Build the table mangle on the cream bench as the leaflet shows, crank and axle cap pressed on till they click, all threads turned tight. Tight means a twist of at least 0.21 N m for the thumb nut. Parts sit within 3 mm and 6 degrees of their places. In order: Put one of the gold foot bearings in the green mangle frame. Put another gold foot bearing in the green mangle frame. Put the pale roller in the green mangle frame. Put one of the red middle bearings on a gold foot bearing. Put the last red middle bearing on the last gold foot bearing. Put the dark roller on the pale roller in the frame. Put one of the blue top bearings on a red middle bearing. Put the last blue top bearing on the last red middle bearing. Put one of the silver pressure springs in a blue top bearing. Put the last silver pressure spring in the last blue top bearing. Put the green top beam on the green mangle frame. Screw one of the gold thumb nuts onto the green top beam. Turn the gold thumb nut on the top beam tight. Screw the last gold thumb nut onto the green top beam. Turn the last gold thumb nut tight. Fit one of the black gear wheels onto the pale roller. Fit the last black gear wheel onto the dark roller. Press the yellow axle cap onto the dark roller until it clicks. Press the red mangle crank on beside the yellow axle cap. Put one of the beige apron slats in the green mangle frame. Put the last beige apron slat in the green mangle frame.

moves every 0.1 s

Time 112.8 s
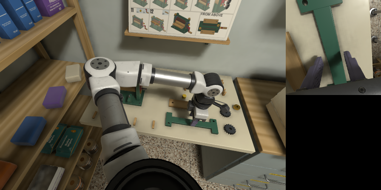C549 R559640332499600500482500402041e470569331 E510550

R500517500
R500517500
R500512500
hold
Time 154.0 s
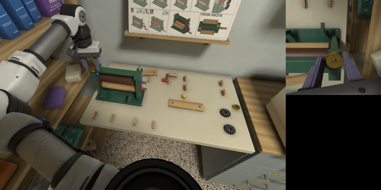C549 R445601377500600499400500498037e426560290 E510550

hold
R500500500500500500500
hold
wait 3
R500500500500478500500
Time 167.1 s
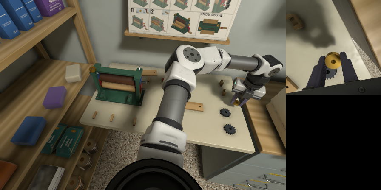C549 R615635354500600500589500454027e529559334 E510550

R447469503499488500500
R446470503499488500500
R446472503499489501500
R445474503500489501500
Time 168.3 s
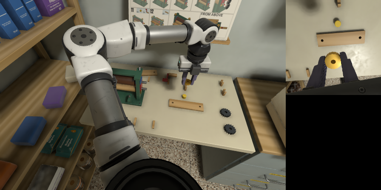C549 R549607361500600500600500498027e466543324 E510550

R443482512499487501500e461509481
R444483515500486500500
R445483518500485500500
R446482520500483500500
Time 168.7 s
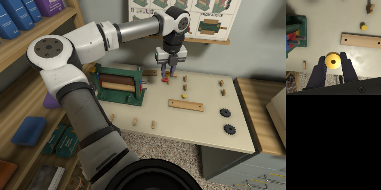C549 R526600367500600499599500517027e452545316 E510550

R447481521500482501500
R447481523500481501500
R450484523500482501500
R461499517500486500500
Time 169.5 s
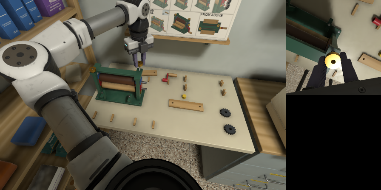C549 R499597379500600499587500549027e443544308 E510550

hold
hold
R500505500
R500510500501500501500
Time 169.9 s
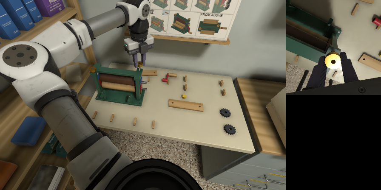C549 R499598379500600499587501549027e443544308 E510550

R500513500
R501511500501503500500
R500507500500522500500
R500503500500544500500
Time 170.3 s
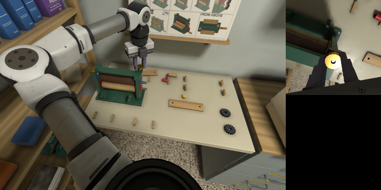C549 R499601379499600500595501531027e443546308 E510550

R500501500500557500500
R500501500500559500500
R500501500500559500500
R501501500500559500500
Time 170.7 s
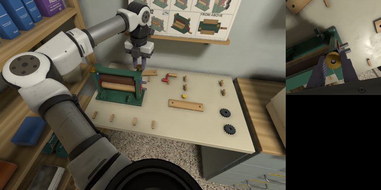C549 R499601379500600500588500453027e442550309 E510550

R501501500500559500500e499515504
R501501500500559500500
R501501500500559500500
R501501500500559500500
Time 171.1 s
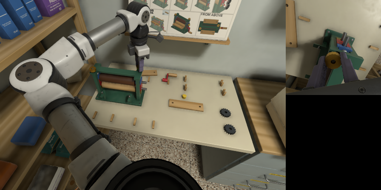C549 R499601379500600500526500404027e441555310 E510550

R501501500500559500500
R501501500500560500500
R501501500500560500500
R501501499500559500500
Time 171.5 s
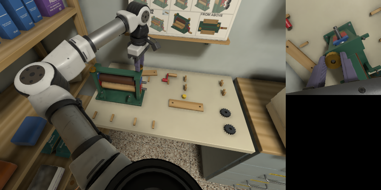C549 R499601379500600500447500415027e441558311 E510550

R501501499500559500500e500500500
R501501499500559500500e501495500
R501501499500559500500
R501501499500559500500
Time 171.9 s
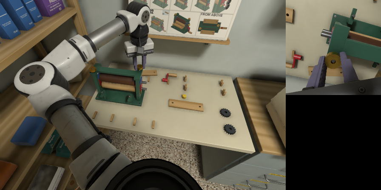C549 R499601379500600500402500480027e441558311 E510550

R501501499500559500500
R501501499500556500500
R501501499500537500500
hold
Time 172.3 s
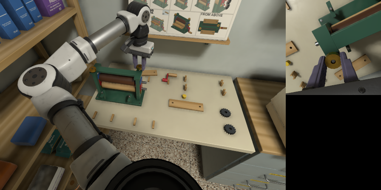C549 R499601379500600500409500541027e441560312 E510550

hold
R500501499500500500500
hold
hold
R501501499500500500510
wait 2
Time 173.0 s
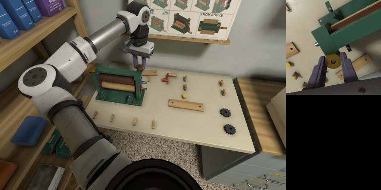C549 R499601379500600500409500542027e441561312 E510550

hold
hold
R499500500
R499500500500488500500
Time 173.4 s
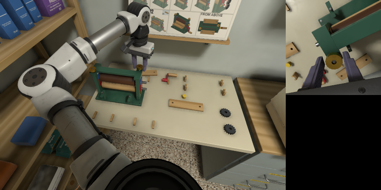C549 R499601379500600500409500542037e441561311 E510550

R500500500500467500500
R500500500500451500500
R500500500500445500500
R500500500500444500500
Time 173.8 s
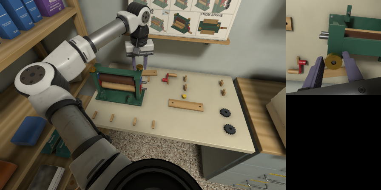C549 R499602379500600500403500477037e441559311 E510550

R500499500500443500500
R500499500500443500500
R500500500500444500500
R500500500500444500500
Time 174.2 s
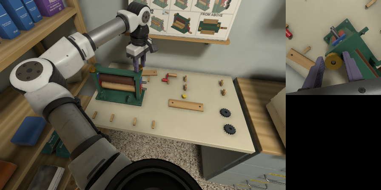C549 R499601379499600500447500415037e441555310 E510550

R500500500500444500500
R500500500500444500500
R500500500500444500500
R500500500500444500500
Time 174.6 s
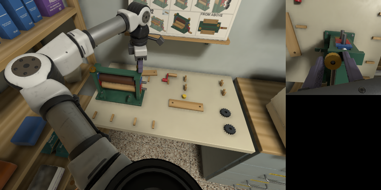C549 R499601379499600500522500402037e442551309 E510550

R500500501500443500500
R500500500500443500500
R500500500501444500500
R500500500501444500500
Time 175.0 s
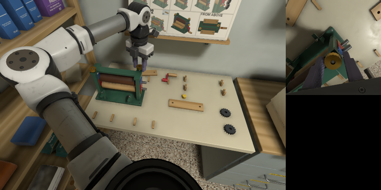C549 R499602379499600500584501446037e442547308 E510550

R500500500500444500500
R500499500500444500500e502492498
R500500500500444500500e500500500
R500500500500444500500
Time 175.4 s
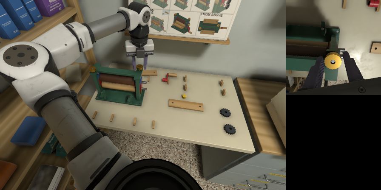C549 R499601379499600500598501521037e443544308 E510550

R500500500500444500500
R500499500500444500500e499501499
R500500500500443500500
R499501500500443500500e500500500
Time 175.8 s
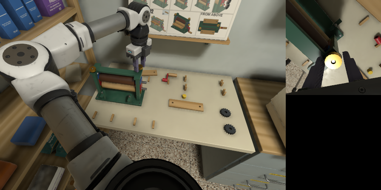C549 R499601379500600499554501584037e443543308 E510550

R500500501501444500500e499502500
R500500500500444500500
R500500500500444500500e501496499
R500499500500454500463
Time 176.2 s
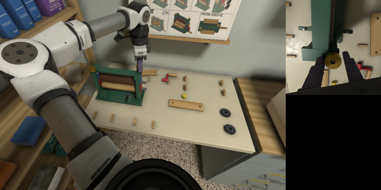C549 R499601379499600500480500598037e444542307 E510550

R500500499500473500500
R500500500
R500500500500500500500
R500500500500516500500
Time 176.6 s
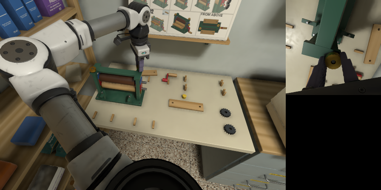C549 R499601379499600500468500595027e444541307 E510550

R500500500500537500500
R500500500500553500500
R500500500500559500500
R501500500500561500500
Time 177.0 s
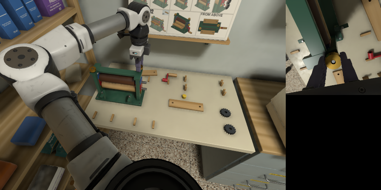C549 R499601379499600500538500592027e443545308 E510550

R501500500500561500500
R501500500500560500500
R500500500500560500500
R500500500500560500500
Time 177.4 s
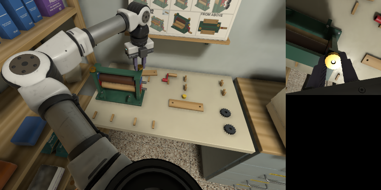C549 R499601379500600500594500534027e442550309 E510550

R500500500500561500500e499514504
R501500500500561500500
R501500500500560500500
R501500500500560500500
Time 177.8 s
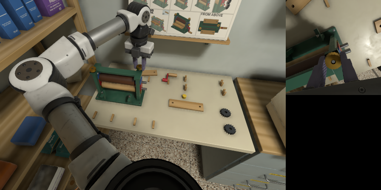C549 R499601379500600500588500453027e441555310 E510550

R501500500500560500500
R500500500500561500500
R500500500500561500500
R501500500500560500500
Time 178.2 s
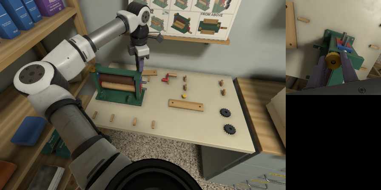C549 R499601379500600500524500403027e441558311 E510550

R501500500500560500500
R501500500500560500500e500496499
R500500500500560500500
R500500500500560500500
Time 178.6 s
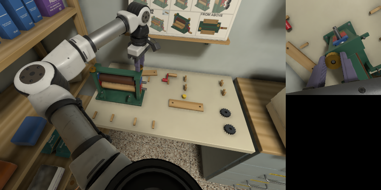C549 R499601379500600500445500417027e441558311 E510550

R501500500500561500500
R501500500500561500500
R501500500500560500500e500493498
R501500500500560500500
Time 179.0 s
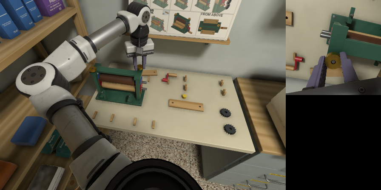C549 R499601379499600500401499485027e441559311 E510550

R500500500500560500500
R501500500500549500510
R501500500500529500500
R501500500500512500500
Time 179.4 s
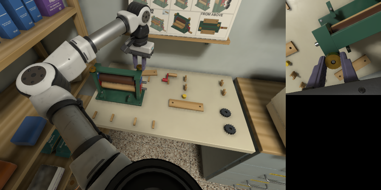C549 R499601379499600500409500541027e441559311 E510550

hold
hold
hold
hold
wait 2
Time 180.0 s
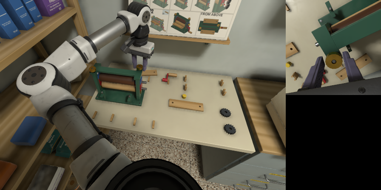C549 R499601379499600500409500542037e441559311 E510550

R499500500500478500500
R500500500500456500500
R500499500500444500500
R500499500500444500500
